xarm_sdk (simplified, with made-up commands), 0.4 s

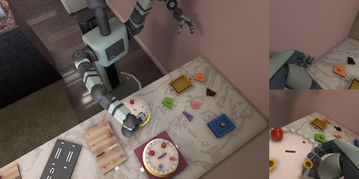R 537 -155 105, -38 9 -92, 15 99 4, 22, tips 12 22 104, 21 57 105, 6 57 105, -8 36 47. L 336 449 265, 59 -48 -65, -52 -84 15, 81, tips 13 10 103, 18 -89 104, 3 -89 105, -11 -90 102. Base. Camera 799 -333 1133, -37 25 -90, 64 77 -5
right.set_servo_cartesian([537.5, -155.4, 104.8, 177.8, -22.7, 172.2])
right.set_gripper_position(234)
right.move_thumb(12.2, 22.3, 104.1)
right.move_index(21.1, 56.7, 105.3)
right.move_middle(5.8, 57.3, 105.5)
right.move_ring(-8.4, 35.9, 47.0)
left.set_servo_cartesian([336.1, 448.8, 264.8, 167.3, -47.9, -22.3])
left.set_gripper_position(850)
left.move_thumb(12.6, 10.3, 103.3)
left.move_index(17.8, -89.0, 104.3)
left.move_middle(3.4, -89.5, 105.3)
left.move_ring(-10.6, -90.1, 102.1)
base.move(0.0, 0.0, 0.0)

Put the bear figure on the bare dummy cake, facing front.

right.set_servo_cartesian([541.6, -202.9, 132.1, 177.9, -24.4, 168.3])
right.set_gripper_position(387)
right.move_thumb(12.2, 15.2, 104.1)
right.move_index(20.1, 63.5, 105.3)
right.move_middle(5.9, 64.8, 105.0)
right.move_ring(-8.4, 34.3, 54.4)
left.set_servo_cartesian([335.8, 449.0, 264.8, 167.4, -47.9, -22.3])
base.move(-0.1, -0.1, 0.0)
